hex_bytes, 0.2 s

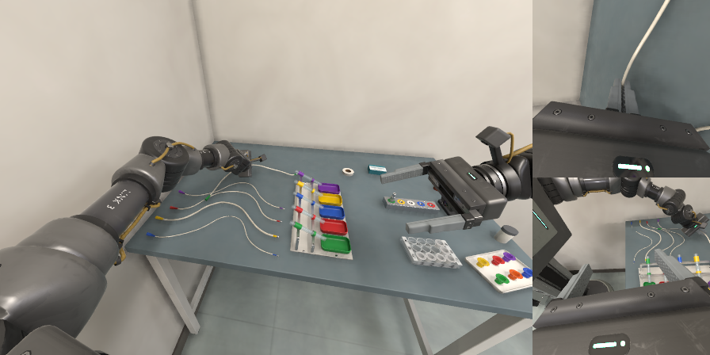R 247 257 286, -92 37 9, 6 -10 99, 110. L -75 510 807, 14 57 81, 2 81 -58, 3. Camera 543, 0 58 81, 100 0 0

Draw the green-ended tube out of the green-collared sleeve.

8008008008008008000007FB802804800800800FFD
